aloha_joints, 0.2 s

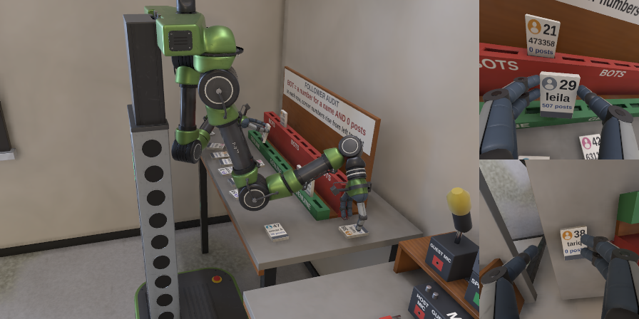R joints 14 11 111 137 109 62, 485 -393 78, 1 -1 -100, 8 100 -1, 65, tips 0 -42 145, 12 41 147, -12 41 147. L joints 53 -16 123 85 -109 33, 435 320 136, 92 -21 -33, -18 -98 12, 53, tips 0 35 145, 12 -36 146, -12 -35 147. Torso joints 566. Base. Camera -199 -1367 824, 26 87 -43, 96 -29 1
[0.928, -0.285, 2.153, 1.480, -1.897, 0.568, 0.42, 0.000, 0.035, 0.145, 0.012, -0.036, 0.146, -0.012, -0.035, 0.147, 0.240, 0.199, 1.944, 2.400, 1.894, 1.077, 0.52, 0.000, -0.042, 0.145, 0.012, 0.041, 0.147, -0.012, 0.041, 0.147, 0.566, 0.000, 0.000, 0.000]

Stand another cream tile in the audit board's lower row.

[0.988, -0.377, 2.012, 1.554, -1.718, 0.098, 0.30, 0.000, 0.025, 0.144, 0.012, -0.028, 0.145, -0.012, -0.027, 0.146, 0.169, 0.185, 1.887, 2.416, 1.857, 1.128, 0.52, 0.000, -0.042, 0.145, 0.012, 0.041, 0.147, -0.012, 0.040, 0.147, 0.566, 0.000, 0.000, 0.000]
